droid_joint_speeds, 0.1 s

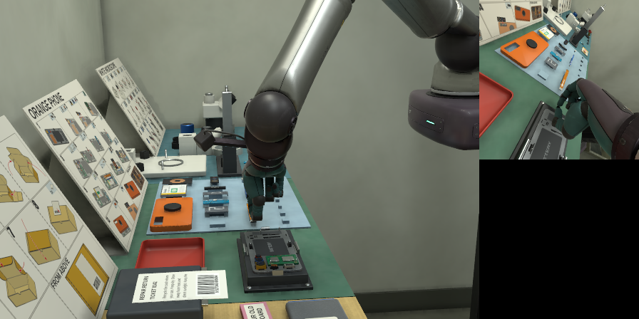R joints -28 60 12 77 138 -73 -31, 516 206 46, 0 0 -100, 2 -100 0, 0, tips 17 35 106, 19 55 108, 6 44 69, -10 41 61, -21 40 55. Torso joints 719. Base. Camera 589 1148 406, -5 -97 -25, -100 6 -2

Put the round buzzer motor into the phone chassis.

[-0.09, 0.16, 0.04, -0.28, 0.01, -0.13, 0.00, 1.00, 0.000, 0.000, 0.000, 0.000, 0.000, 0.000, 0.000, 0.000, 0.000, 0.000, 0.000, 0.000, 0.000, 0.000, 0.000, 0.000, 0.000, 0.000, 0.00]
